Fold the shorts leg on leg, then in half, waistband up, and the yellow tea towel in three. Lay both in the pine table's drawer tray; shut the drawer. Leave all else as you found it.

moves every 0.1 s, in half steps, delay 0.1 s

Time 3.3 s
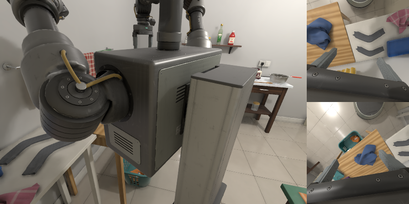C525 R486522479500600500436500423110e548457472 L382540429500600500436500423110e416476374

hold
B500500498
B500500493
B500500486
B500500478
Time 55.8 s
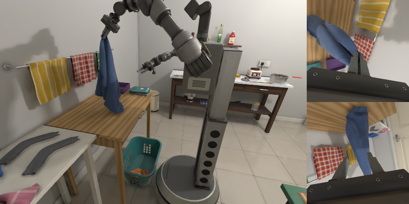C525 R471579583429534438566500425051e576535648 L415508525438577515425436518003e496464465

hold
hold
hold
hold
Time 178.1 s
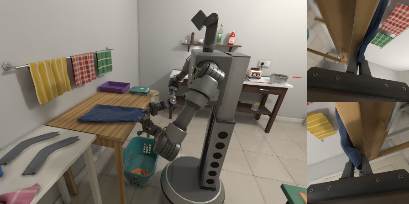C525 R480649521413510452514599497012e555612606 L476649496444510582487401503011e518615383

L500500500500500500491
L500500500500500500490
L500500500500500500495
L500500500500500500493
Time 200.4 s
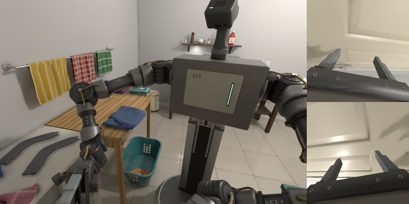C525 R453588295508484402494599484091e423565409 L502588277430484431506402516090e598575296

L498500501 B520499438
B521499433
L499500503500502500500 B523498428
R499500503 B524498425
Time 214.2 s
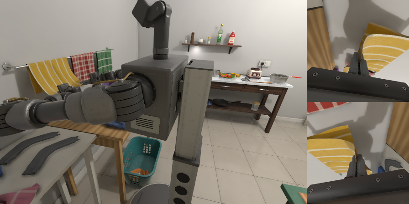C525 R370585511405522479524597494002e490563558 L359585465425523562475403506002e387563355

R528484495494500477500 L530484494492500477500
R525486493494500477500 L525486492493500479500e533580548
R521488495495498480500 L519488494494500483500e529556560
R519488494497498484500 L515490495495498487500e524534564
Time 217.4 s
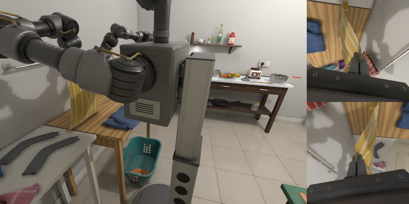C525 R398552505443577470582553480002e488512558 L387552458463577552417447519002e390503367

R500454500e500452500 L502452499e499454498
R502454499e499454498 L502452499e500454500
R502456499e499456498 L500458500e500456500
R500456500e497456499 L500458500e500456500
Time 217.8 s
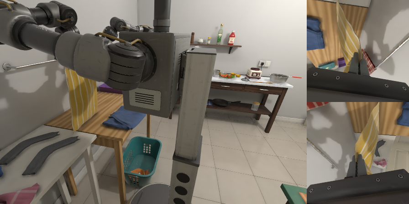C525 R398543505443577470582553480002e488502558 L387542458463577552417447519002e390493366

R500456500e497456499 L500456500e500456500
R500456500e497456499 L502454499e500456500
R502458499e500456500 L500458500e499458498
R502458499e500456500 L500458500e499458498
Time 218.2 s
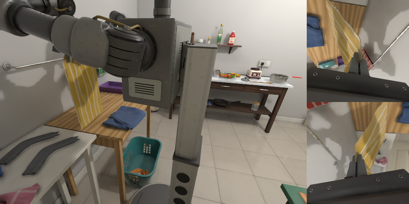C525 R398534505443577470582553480002e488493558 L387534458463577552417447519002e390485367

R500458500e498456501 L500458500e499458498
R500456500e497454499 L502454499e499456498
R500456500e497456499 L502456499e499456498
R500462500e498460501 L499464498e497462499
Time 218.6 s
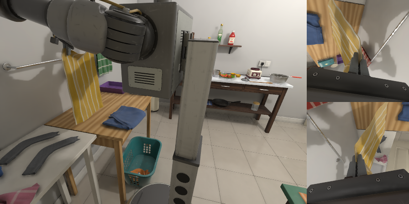C525 R398525505443577470582553480002e488484558 L387525458463577552417447519002e390476366

R502476499e498470501 L500476500e497472499
R500488500 L500488500
hold
hold
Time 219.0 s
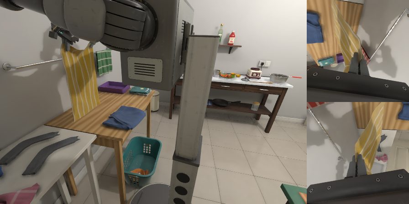C525 R398521505443577470582553480002e488478558 L387521458463577552417447519002e390470367

hold
hold
hold
R501498497
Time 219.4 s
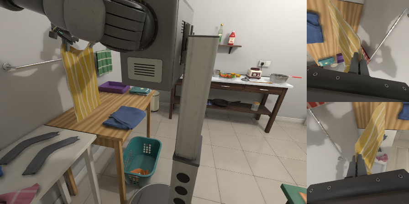C525 R398521505443577470582553480002e488478558 L387521458463577552417447519002e390470367

hold
hold
hold
hold
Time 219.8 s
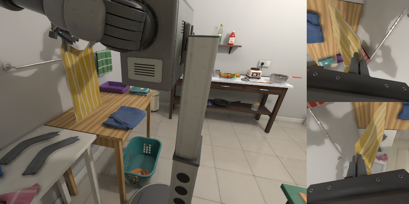C525 R398521505443577470582553480002e488478558 L387521458463577552417447519002e390470367

hold
hold
hold
hold
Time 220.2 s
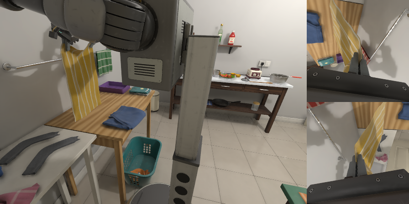C525 R398521505443577470582553480002e488478558 L387521458463577552417447519002e390470367

hold
hold
hold
hold
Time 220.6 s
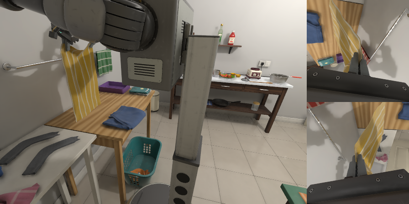C525 R398521505443577470582553480002e488478558 L387521458463577552417447519002e390470367

hold
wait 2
B498500500
B491500500
B478500500
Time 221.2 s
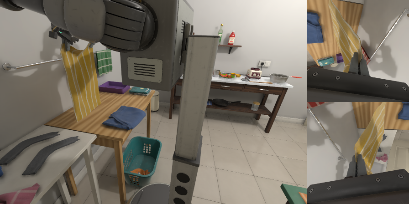C525 R398521505443577470582553480002e489478558 L387521458463577552417447519002e390470367

B464500499
B453500499
B445500499
B439500499
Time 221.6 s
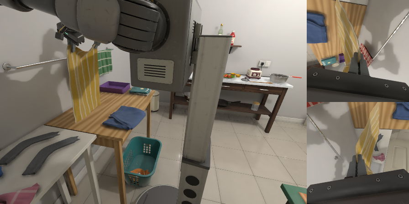C525 R409522501444577470583552480002e501478553 L398522454464577552417448520002e403470362

B437500499
B439500499
B445500499
B452500499
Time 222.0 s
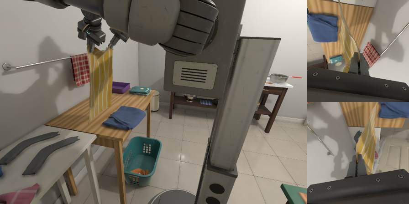C525 R437520491443576470582554480002e526478544 L425520444463577552418447519002e427470353

B464500499
B476500500
B489500500
B498500497
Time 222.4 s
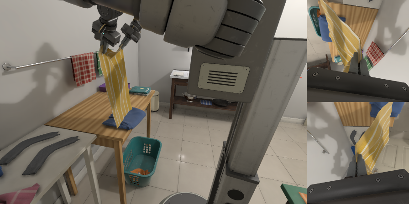C525 R453520485443576470582554480002e542478539 L441520438463577552418447520002e442470348

B501500490
B501500482
B500500474
R513494502500500500500 L511494501 B500500467
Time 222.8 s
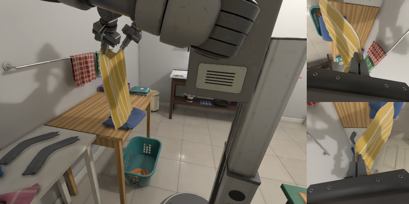C525 R453521489443577472582553477002e546478539 L441521442465577553418448522002e442470351

B500500460
B500500454
L497502503500502500500 B500500448
B500500441
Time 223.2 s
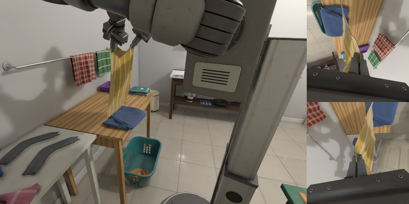C525 R468520501440577478579553468002e564478541 L450520456471577557421447531002e439470366

R501500502 B500500437
L506498500 B500500431
B500500427
B500500424
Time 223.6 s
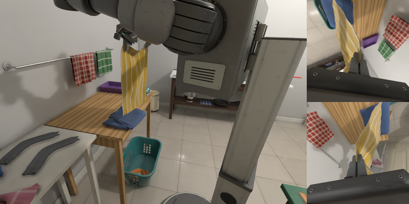C525 R490521519437577490572553454002e593478540 L464521478483577561428447546002e437470391

R502500499 B500500421
B500500418
B500500415
B500500415
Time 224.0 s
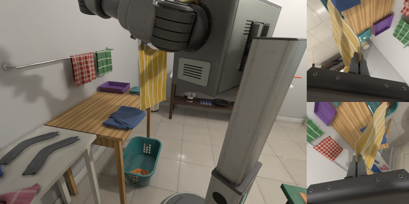C525 R524521535436577505559553439002e629478531 L489521501497577564441447561002e442470422

L504498499 B500500414
B500500415
B500500416
B500500415
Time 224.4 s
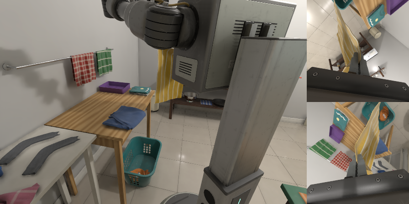C525 R563521542439577520542553426002e663478512 L521521518513577562458447574002e456470454

B500500417
B500500422
B500500425
B500500430
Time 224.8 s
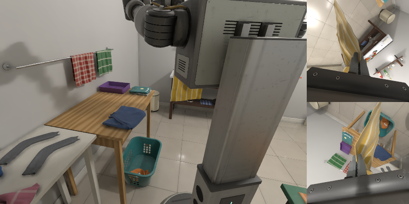C525 R597521540445577533525553419002e691478486 L551521526526577558475447581002e476470480

B500500434
B500500438
L496500499 B500500445
B500500451
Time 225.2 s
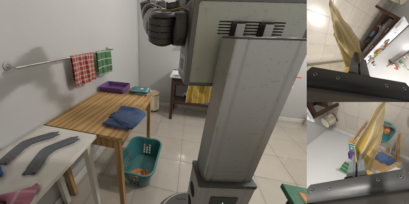C525 R632521530454577545506553415002e709478460 L583521527539577551494447585002e497470497

R496500501 B500500457
B500500463
B500500470
B500500479
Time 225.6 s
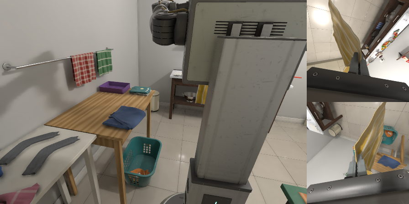C525 R648521522460577550496553415002e718478442 L600521525545577546504447585002e512470506

L496498499 B500500485
R496498501
B502500498
L496500501 B507500501
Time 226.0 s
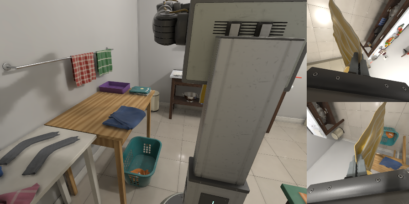C525 R656521518463577552491553416002e720478435 L608521523547577543509447584002e517470509

B514500500
B522500501
B529500500
B536500501
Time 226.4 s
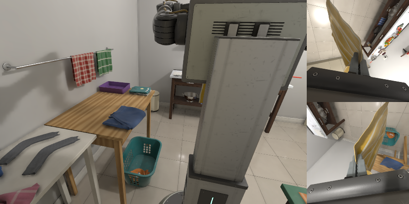C525 R656520521463577552491553416002e721478440 L608520526548577543509447584002e518470514

B541500500
B547500501
R498500501 B552500500
B556500501
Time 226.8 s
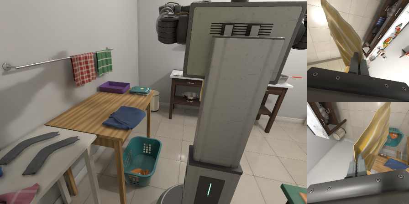C525 R661521539463577552491553416002e725478457 L613521545547577543509447584002e522470531

B561500500
B564500500
B566500500
B568500501
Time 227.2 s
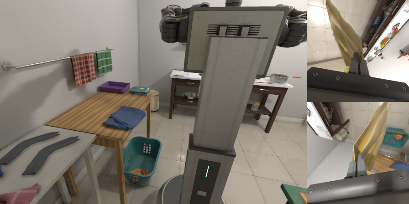C525 R666520561463577552491553416002e731478482 L617520566547577543509447584002e528470555

B571500501
B569500500
B570500500
B568500500
